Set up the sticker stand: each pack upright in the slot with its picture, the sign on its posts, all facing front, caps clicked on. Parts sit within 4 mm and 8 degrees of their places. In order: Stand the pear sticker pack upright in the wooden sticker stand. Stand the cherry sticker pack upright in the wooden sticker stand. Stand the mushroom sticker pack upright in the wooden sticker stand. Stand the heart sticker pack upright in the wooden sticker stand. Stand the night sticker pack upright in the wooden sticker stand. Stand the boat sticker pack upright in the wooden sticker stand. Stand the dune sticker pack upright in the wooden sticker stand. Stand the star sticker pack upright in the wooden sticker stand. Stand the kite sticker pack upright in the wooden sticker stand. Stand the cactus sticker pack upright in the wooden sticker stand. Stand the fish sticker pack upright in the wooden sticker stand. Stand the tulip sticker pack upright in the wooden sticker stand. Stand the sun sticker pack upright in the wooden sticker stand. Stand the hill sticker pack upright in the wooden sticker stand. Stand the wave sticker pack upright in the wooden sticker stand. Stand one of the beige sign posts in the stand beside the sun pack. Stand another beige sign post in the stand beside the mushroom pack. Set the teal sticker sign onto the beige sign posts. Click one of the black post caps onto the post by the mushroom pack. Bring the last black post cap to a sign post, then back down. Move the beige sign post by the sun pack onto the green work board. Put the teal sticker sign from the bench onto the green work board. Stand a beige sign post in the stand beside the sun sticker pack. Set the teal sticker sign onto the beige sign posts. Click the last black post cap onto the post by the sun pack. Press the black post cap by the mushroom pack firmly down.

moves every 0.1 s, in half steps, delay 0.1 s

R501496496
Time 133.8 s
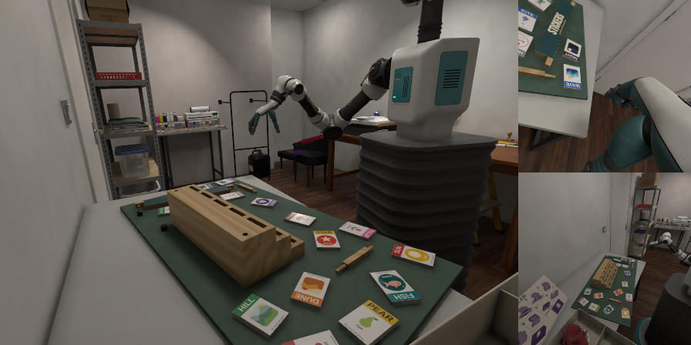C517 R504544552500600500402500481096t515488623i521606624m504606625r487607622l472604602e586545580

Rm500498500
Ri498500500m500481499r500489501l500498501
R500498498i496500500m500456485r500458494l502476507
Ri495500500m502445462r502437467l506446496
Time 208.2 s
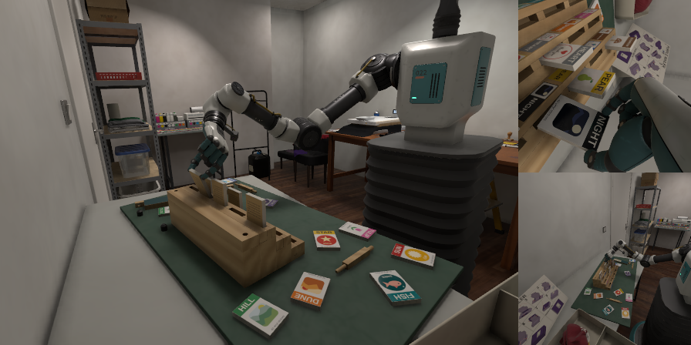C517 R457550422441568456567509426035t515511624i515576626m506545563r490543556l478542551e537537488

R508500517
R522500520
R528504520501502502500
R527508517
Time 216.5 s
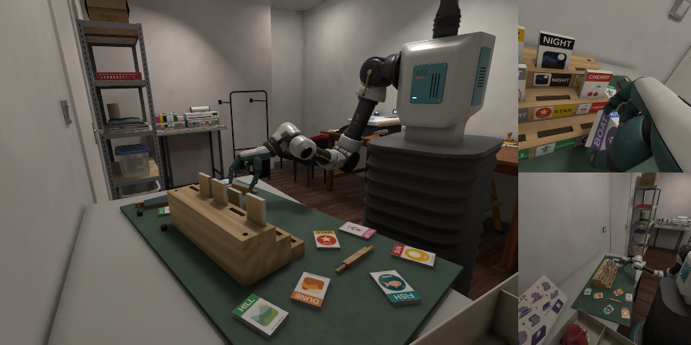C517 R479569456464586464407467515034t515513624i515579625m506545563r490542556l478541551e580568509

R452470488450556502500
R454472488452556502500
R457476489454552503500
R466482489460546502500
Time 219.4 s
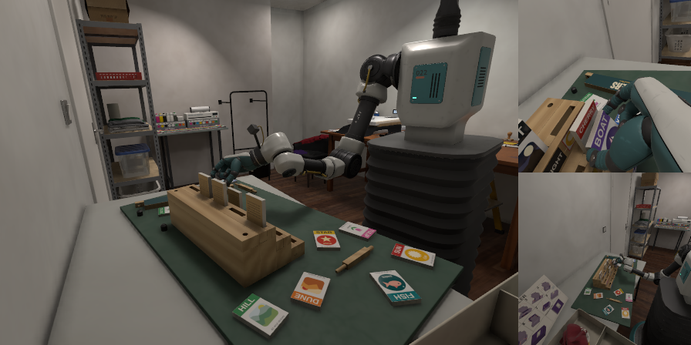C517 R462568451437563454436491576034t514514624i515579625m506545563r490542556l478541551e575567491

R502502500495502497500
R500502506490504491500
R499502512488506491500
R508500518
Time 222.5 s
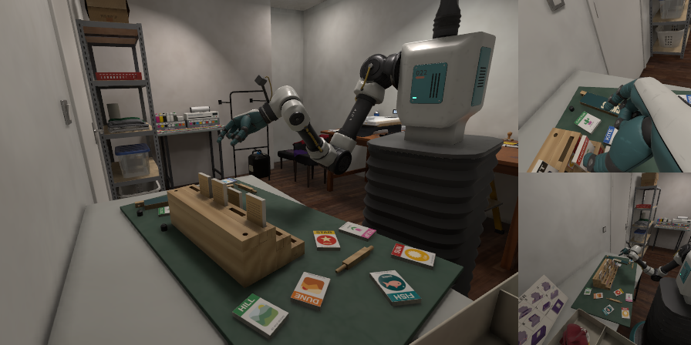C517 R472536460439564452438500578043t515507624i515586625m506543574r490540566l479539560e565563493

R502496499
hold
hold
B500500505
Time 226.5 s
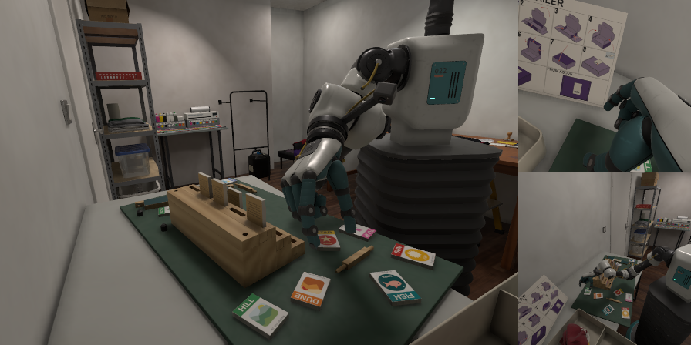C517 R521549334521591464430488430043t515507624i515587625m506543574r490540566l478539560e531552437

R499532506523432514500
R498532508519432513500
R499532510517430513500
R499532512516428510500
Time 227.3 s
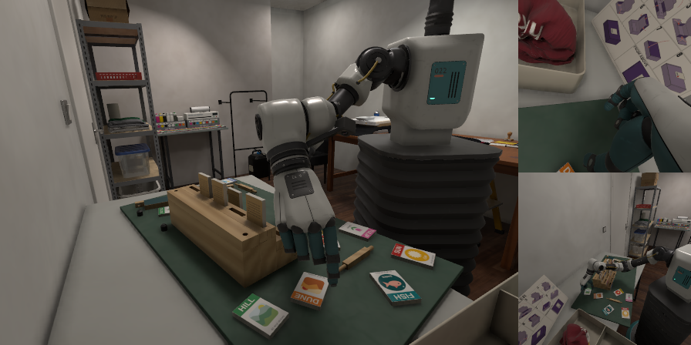C517 R520564340518598507516504401043t515507624i515587625m506543574r490540566l478539560e520541434

R494534530502428500500
R494534531500426500500
R493534535496426499500
R492534537495428497500
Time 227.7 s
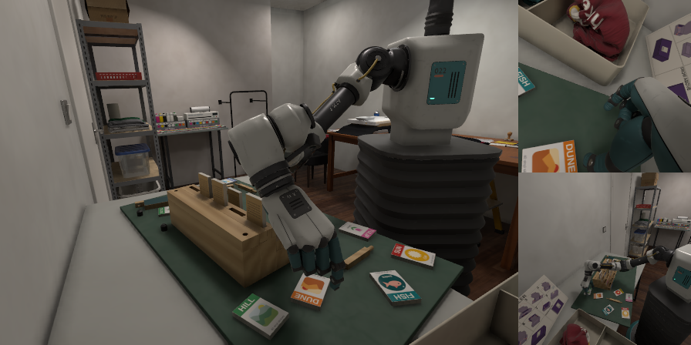C517 R518571346512598515560505420043t515507624i515587625m506543574r490540566l478539560e521539429

R493532535493438496500
R496532530493450496500
R500532523495464497500
R500532515497478497500
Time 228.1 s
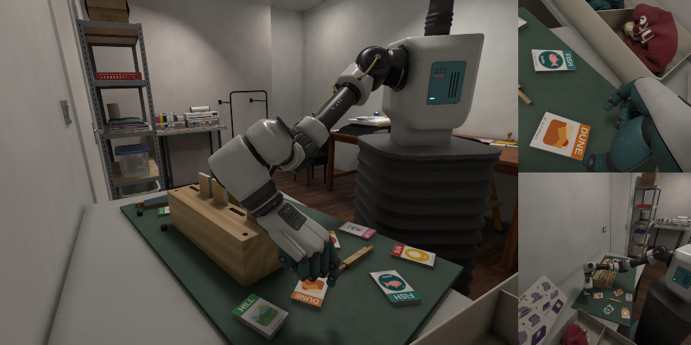C517 R516579352509598515587499451043t515507624i515587625m506543574r490540566l478539560e523539426

R500524506498490500500
R501516502
hold
hold
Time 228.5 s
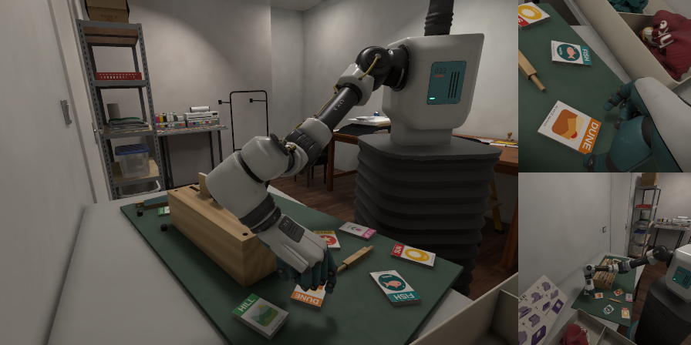C517 R516583353509599514589498455043t515507624i515587625m506543574r490540566l478539560e524540424

hold
R501504502
R501514502
R501524502
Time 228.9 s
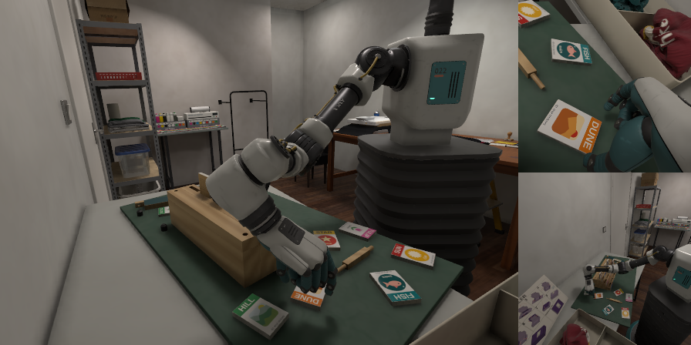C517 R516585353509599514589498455043t515507624i515587625m506543574r490540566l478539560e525540424

R501528502
R501526502
R504522501
R502514500
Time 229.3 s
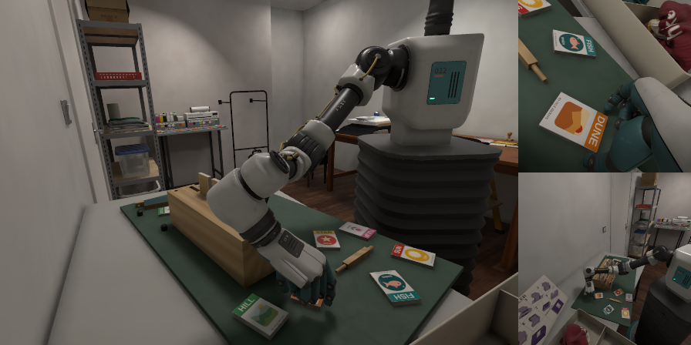C517 R516590353509599515589498455043t515507624i515587625m506543574r490540566l478539560e526541423

R501508502
hold
R503498503502500500500
hold
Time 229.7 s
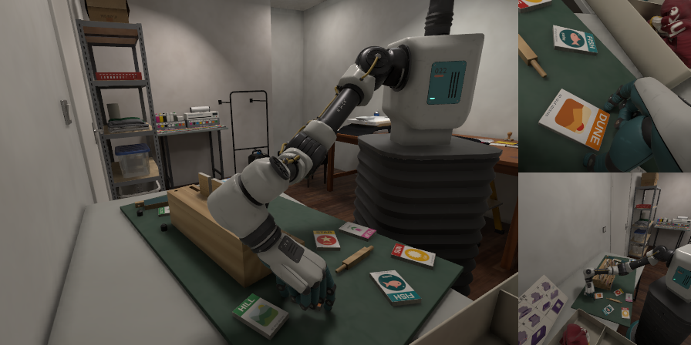C517 R516592353509599515589499455043t515508624i515587625m506543574r490540566l478539560e527542423

hold
hold
Rt500510500i500495500
R501498502500500498500
R501498502502500499500t500505500i500495500
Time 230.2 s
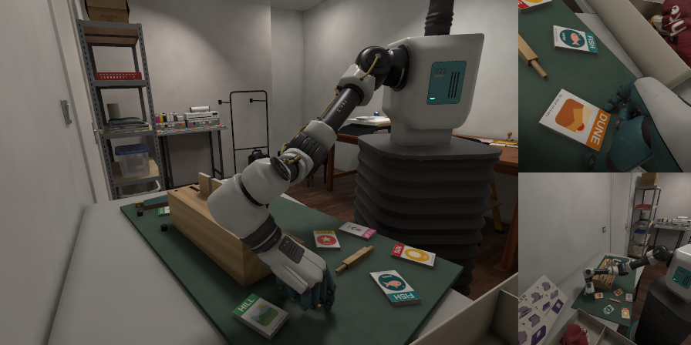C517 R516591353509598516589499455038t515510624i515583625m506543574r490540566l478539560e527542422

R504500501503500497500t500504500i500495500
Ri500495500
R504498501502500499500
R504500501t500503500
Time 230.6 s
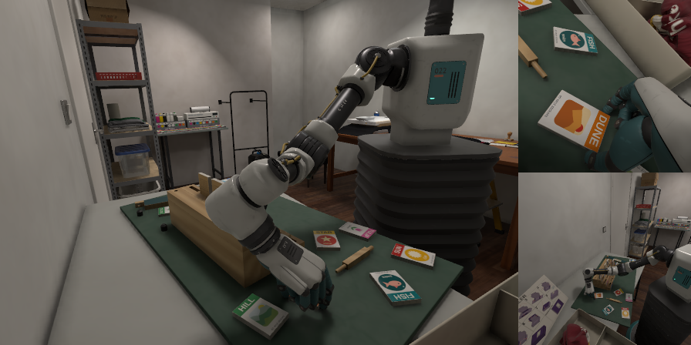C517 R516591353510598517589499455036t515510624i515579625m506543574r490540566l478539560e528541421

R504500501500500498500t501509499i501493499m500500498r500500498l501501498
Rt501515498i501487498m500500497r500500497
Rt501516498m500500497l501500497
Rt501518498i501487498m500500497r500500497l500500497
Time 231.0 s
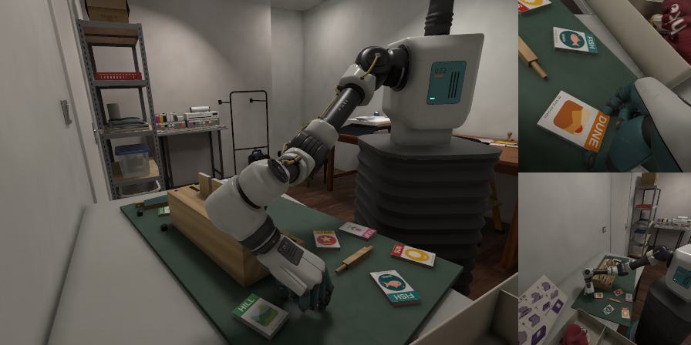C517 R516592353510598518589499455035t515510624i515577625m506543572r490540563l479540557e528541420

R504494501m500500497r500500497
R506488501m500500497r500500497l500500498
R505476497498500501500m500500497r500500497l501501498
R506460491497500505500
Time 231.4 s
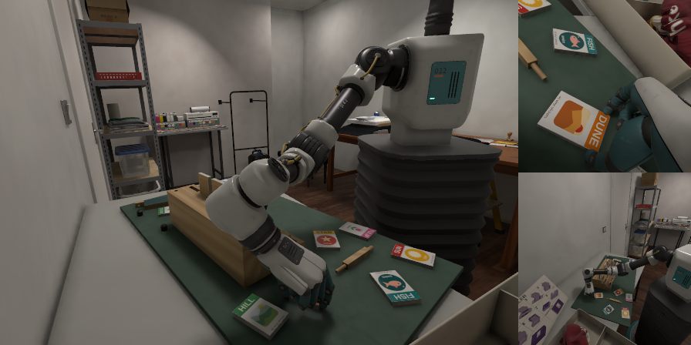C517 R516590352510598518589499455034t515512624i515577625m506543568r491540560l479540554e527541421

R512444478491502512500i501486498m500500497r500501497l500501498
R523428458484504521500
R534416441477506531500m500500497r499501498l500500498
R547406423467506541500
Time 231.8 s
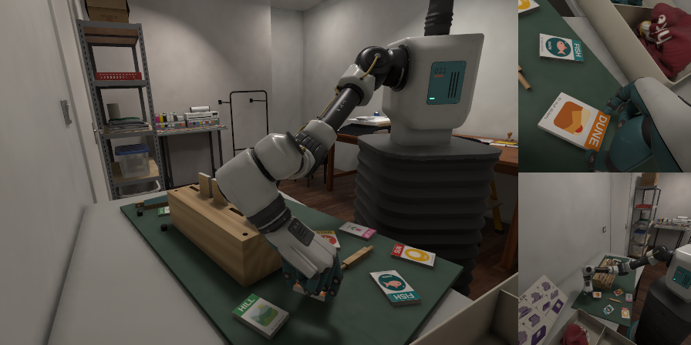C517 R520576343494600506587508452034t515512624i515578625m506543564r490541557l479541552e528542421

R552400416459510545500
R554400419453512546500m500501499r500502499l500501499
R552400425450514543500
R553398429448514542500
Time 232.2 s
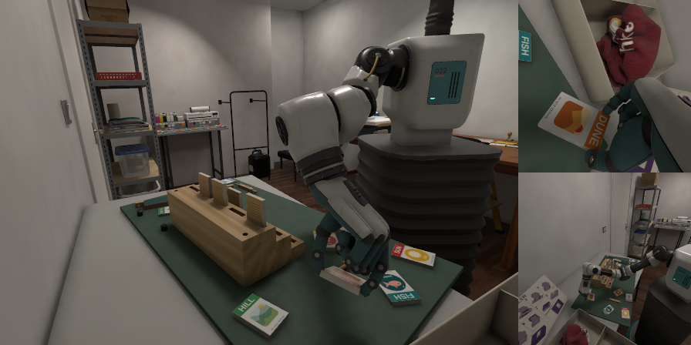C517 R528559328468593481580516443034t515512624i515578625m506544563r490543556l478541551e540547415

R550400432446516540500
R550400434446516540500
R548406440449514538500
R544416449454512534500
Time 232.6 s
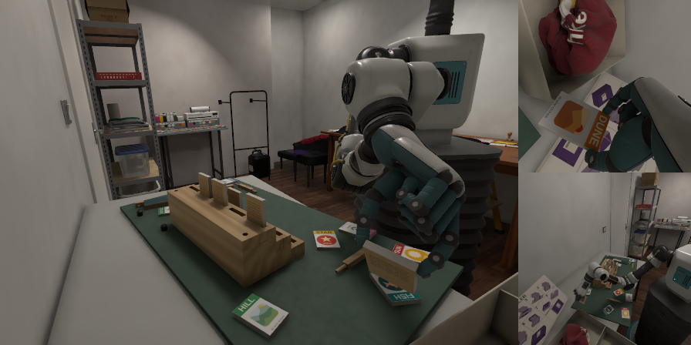C517 R537538312442567454569512429034t515512624i515578625m506544563r490543556l478542551e561551407

R532434463464510526500
R522454477475508518500
R511472488487504511500
hold
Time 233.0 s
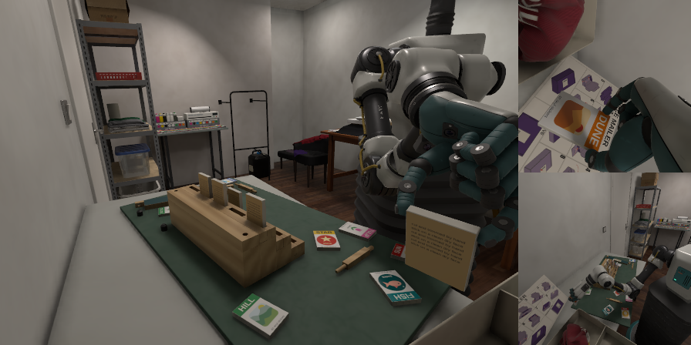C517 R540530308433554448565508425034t515512624i515578625m506544563r490543556l478542551e573552405

R502494500
hold
Rt500516499i502485498m500501500
hold
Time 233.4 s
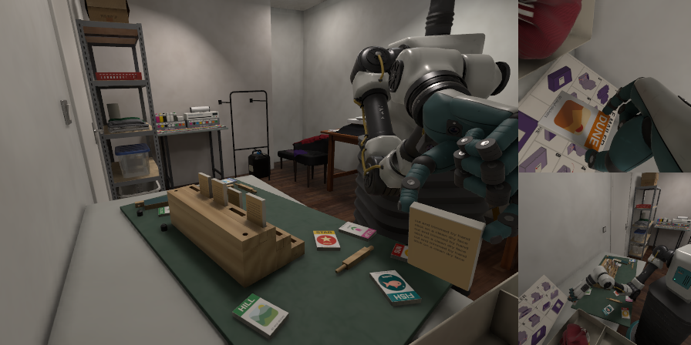C517 R540530307433553448565508425034t515512624i515578625m506545563r490543556l478542551e573552405

hold
R504496501
hold
R504496501
hold
R503496503
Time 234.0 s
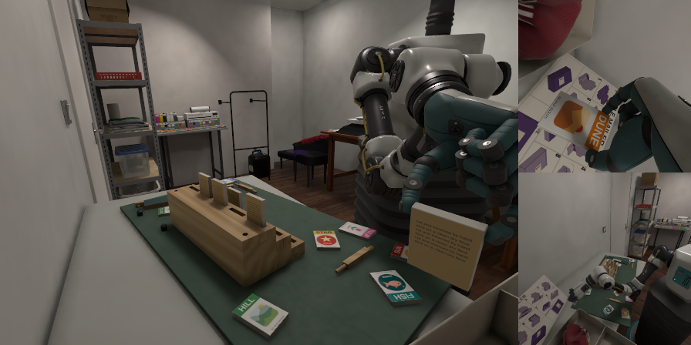C517 R541530307433553448565508425035t514512624i516578625m506545563r490543556l478542551e574552404

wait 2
B497498500
B493496500
B487492501
B482489501
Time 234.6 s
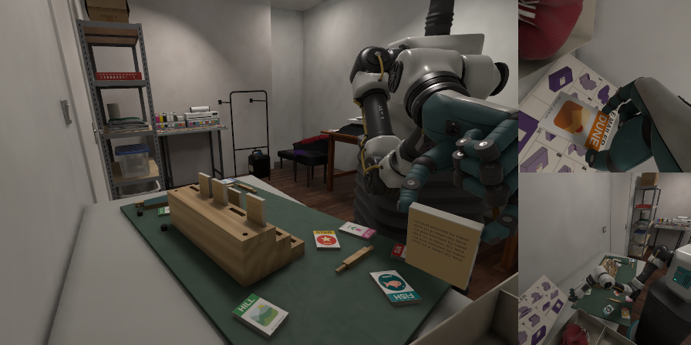C517 R540530309433553448565508425035t514512624i516578625m506545563r490543556l478542551e572552407

B476485500
B471482500
B467480500
B463478501
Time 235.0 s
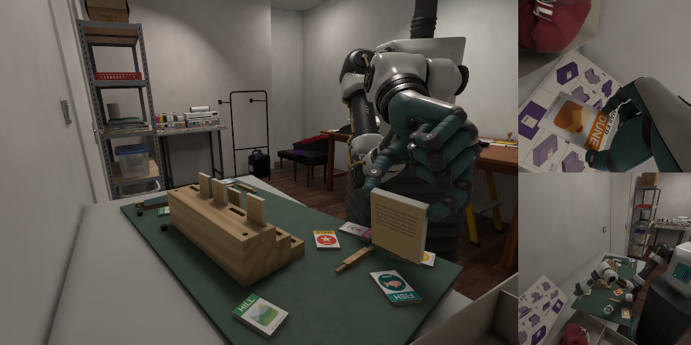C517 R532530324433553448565508425035t514512624i516578625m506545563r490543556l478542551e566552419

B460476500
B457473500
B454471500
B451470501
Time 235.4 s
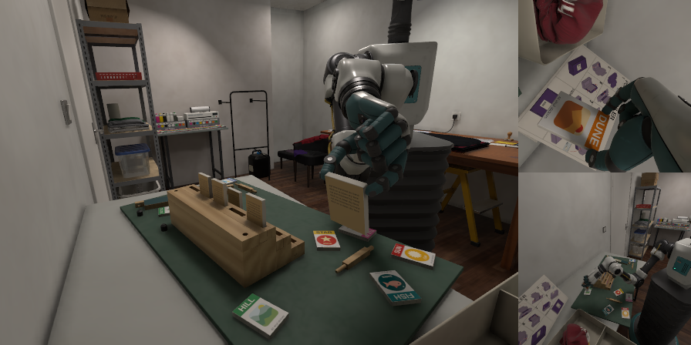C517 R524530339433553448565508425035t514512624i516578625m506545563r490543556l478542551e556552437

B451470501
Rt502516498 B450470501
B450470500
B450470500
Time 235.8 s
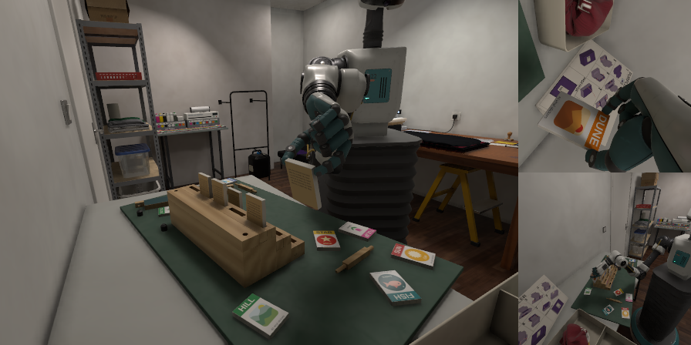C517 R513530361433553447565508425034t515512624i516578625m506545563r490543556l478542551e545552458

B451470500
B454472501
B456473501
B459475500
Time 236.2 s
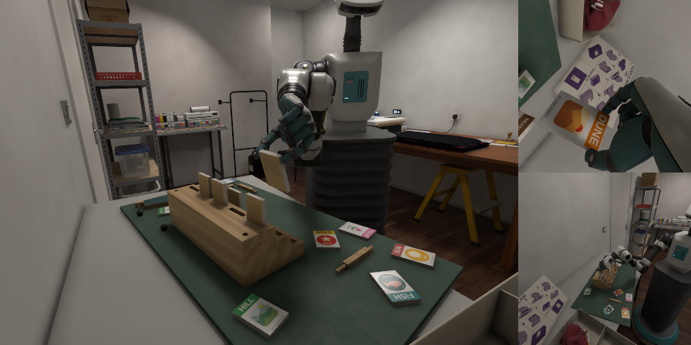C517 R502530381434553447566508425034t515512624i516578625m506545563r490543556l478542551e535552478

B462476500
B467479500
B470482501
B475485500
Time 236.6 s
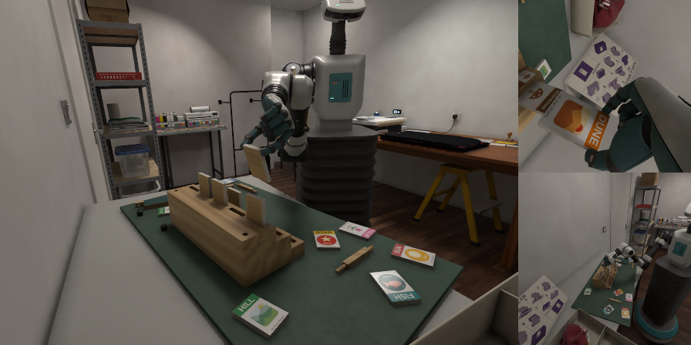C517 R494530396434553447566508425034t515512624i516578625m506545563r490543556l478542551e527552493

B481488500
B486491500
B491495501
hold
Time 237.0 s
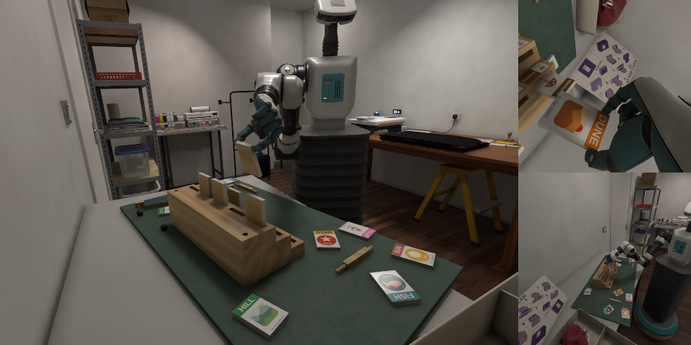C517 R491529402434553447566508425034t515512624i516578625m506545563r490543556l478542551e523552499

hold
hold
hold
hold
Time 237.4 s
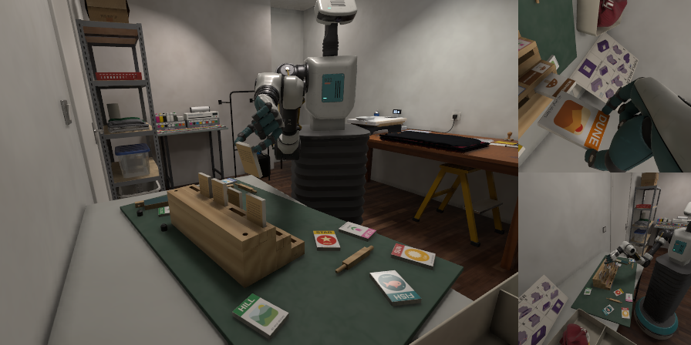C517 R491530401434553447566508425034t515512624i516578625m506545563r490543556l478542551e523552499

hold
hold
hold
hold
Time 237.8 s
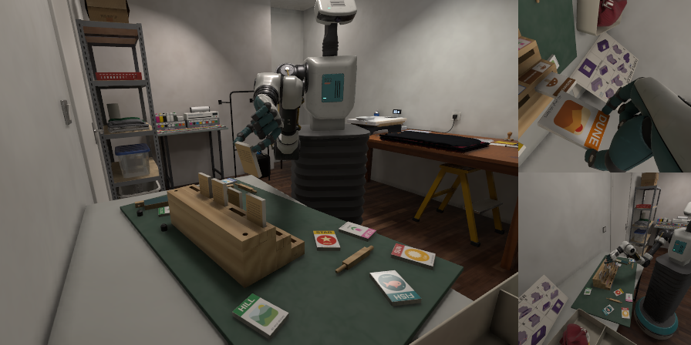C517 R491530402434553447566508425034t515512624i516578625m506545563r490543556l478542551e523552499

R502506500
R502520500
R500548500502500500500
R500568500
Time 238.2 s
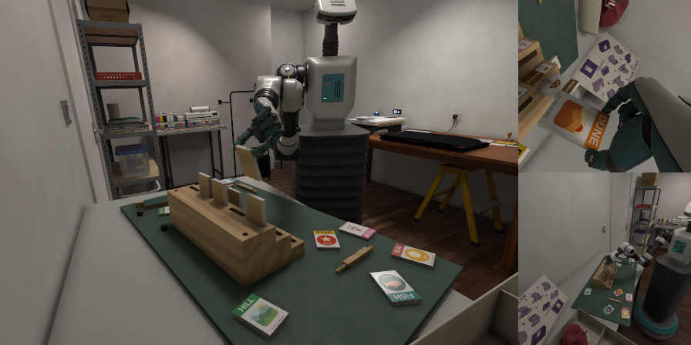C517 R491534402434553447566508425034t515512624i516578625m506545563r490543556l478542551e523553501

R498584500502500500500
R498586500502500500500
R498574501
R500558502502500500500
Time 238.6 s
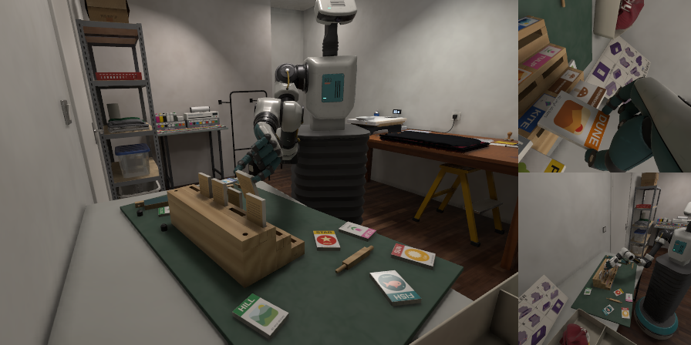C517 R490550401433554448566509425034t515512624i516578625m506545563r490543556l478542551e523558508

R501534504
R501518502
hold
hold
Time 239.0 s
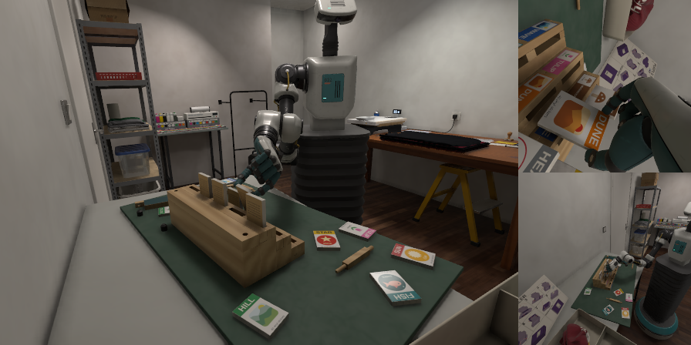C517 R490556401433554449566510425034t515512624i516578625m506545563r490543556l478542551e523560510

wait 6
R501502502
R501508502
R500510502
R500506500
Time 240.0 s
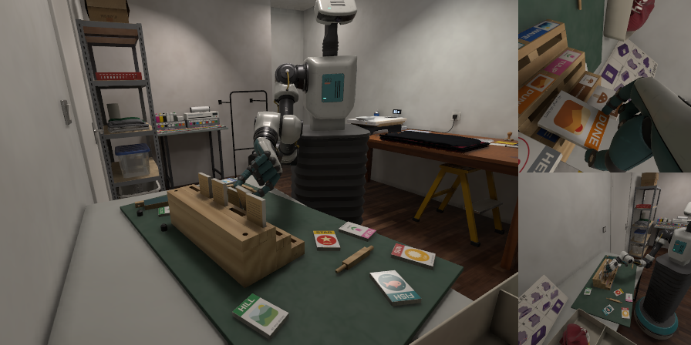C517 R489558401433554449566510425034t515512624i516578625m506545563r490543556l478542551e523560511

R499502498
R497500495
R499498496
R503500497
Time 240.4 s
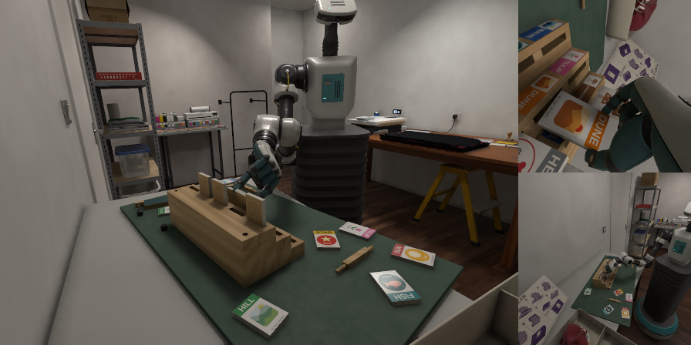C517 R489558400433554449566510425034t515512624i516578625m506545563r490543556l478542551e522560511

R504502499499502498500
R503502503497504497500
R499502510491504494500
R498502514488504491500
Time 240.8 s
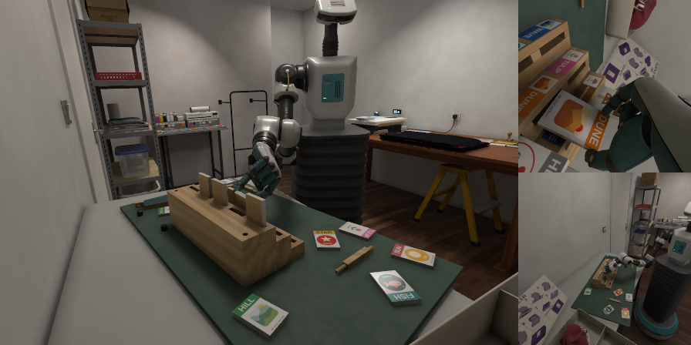C517 R489560400433555449565508424034t515512624i516578625m506545563r490543556l478542551e522561512

R506502518491504494500
R519500521
R528502522
R526508519
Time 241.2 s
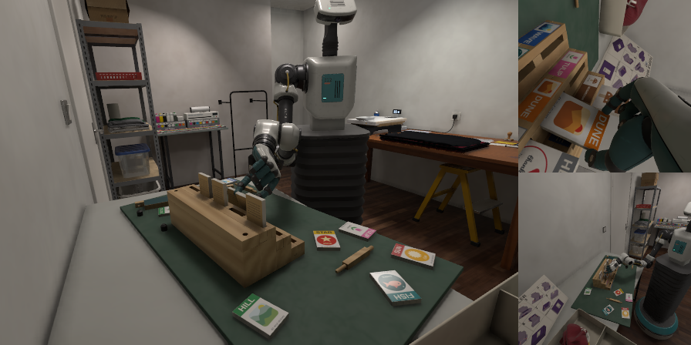C517 R491561404434554448563502423034t515512624i516578625m506545563r490543556l478542551e524563516

R517512513
R512514509
R505508505
hold
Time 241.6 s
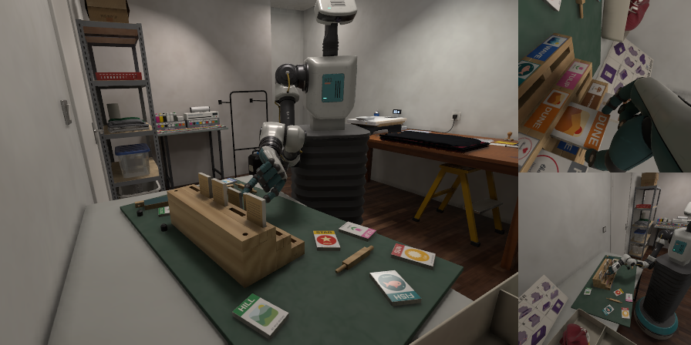C517 R493563406434554448563502423034t515512624i516578625m506545563r490543556l478542551e527564519

hold
hold
R503496503502502500500t500508499i500492499
R503494503502502499500t500499500i500499500
R507488506t500498500i500502500
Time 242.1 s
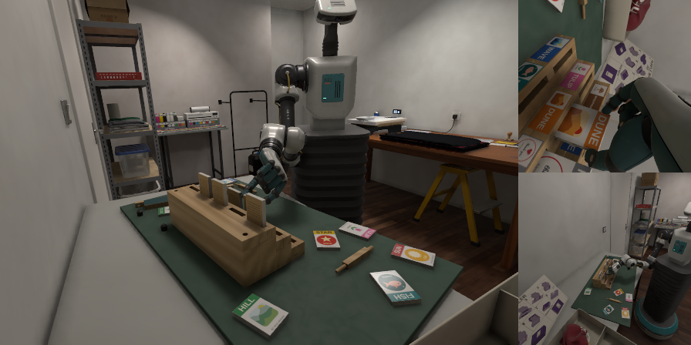C517 R493564406434555449563503422035t515512624i515578625m506545563r490543556l478542551e527564518

R514480510t500496500i500504500
R527474515502496499500t500495500i500508500m500499503r500499502l500499501
R541472519507492498500t500496500m500499507r500497503l500498505
R553482518512482493500t500499500i500504500m500498507r500498506l500499504
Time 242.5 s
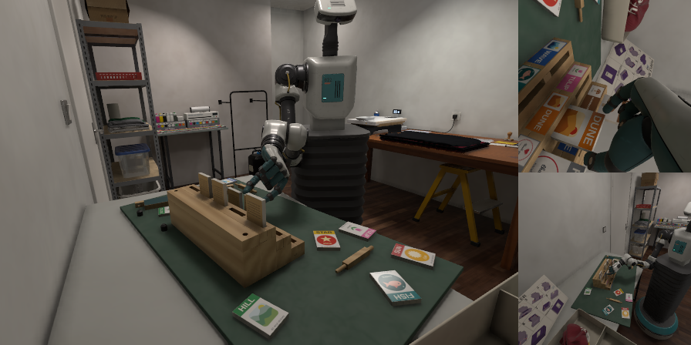C517 R496561408435556449564503423043t515507624i515585625m506545565r490542557l478541551e530564518

R566498515519474488500m500499507r500499504l501498504
R574518511529464485500l501499504
R579532508536456480500m500500503r500500502l501499504
R583542507538450479500r500500502
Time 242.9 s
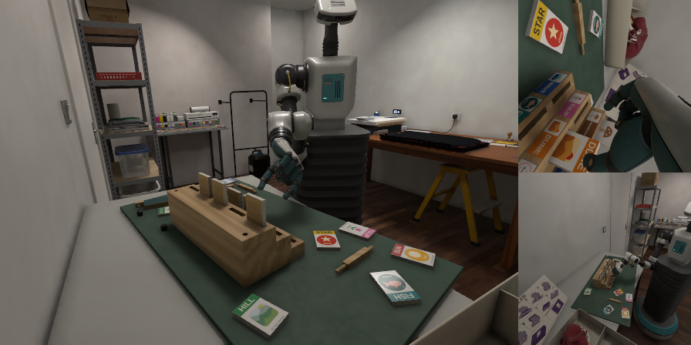C517 R509562410450568447577508437043t515507624i515587625m506543573r490540562l479539557e532562514

R583542505537448476500r500500502
R585542507537448476500r500500502
R582540509537450476500r500500502
R572540510532456479500r500500502
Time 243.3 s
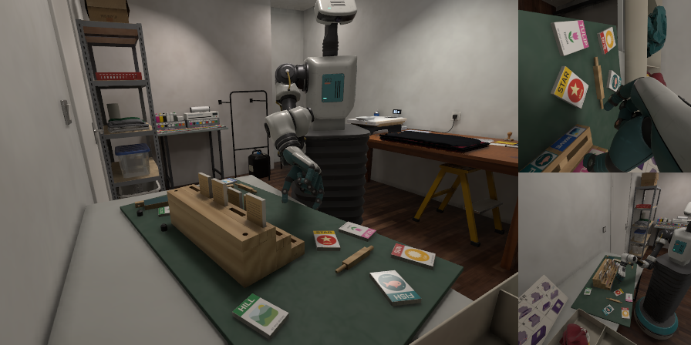C517 R526572411478586454595507468043t515507624i515587625m506543574r490540564l479539559e530558507

R560540509525462482500
R540540506516474487500
R526536505510484492500
R512526503
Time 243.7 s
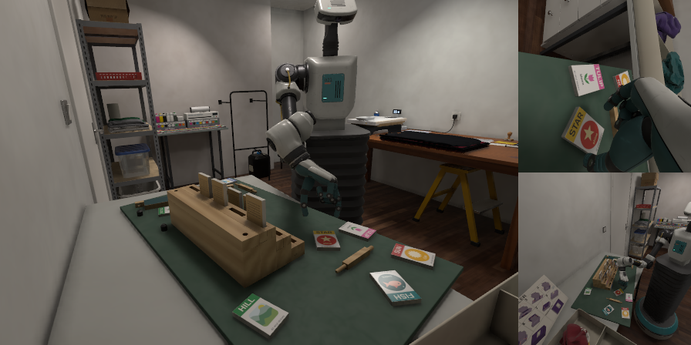C517 R537580413496593465600501491043t515507624i515587625m506543574r490540566l479539559e529555503

R505514503500498498500
R503504503
R501500502
hold
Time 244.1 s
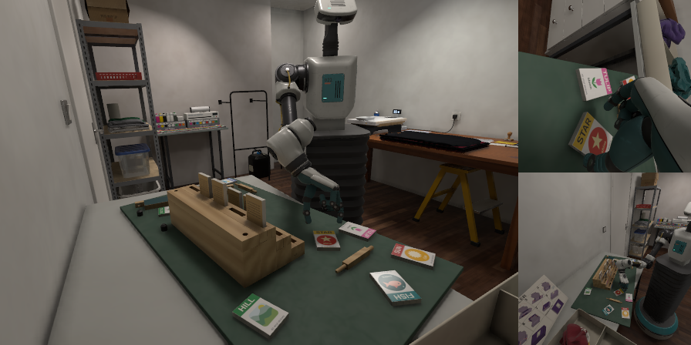C517 R538583413498594466600499493043t515507624i515587625m506543574r490540566l479539559e529555503

hold
hold
hold
R501506502
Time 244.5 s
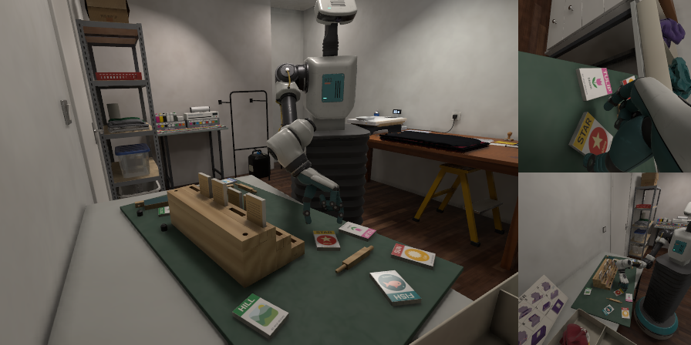C517 R538583413498594466600499493043t515507624i515587625m506543574r490540566l479539559e529555503

R501514502
R501526502
R502528500
R502528500
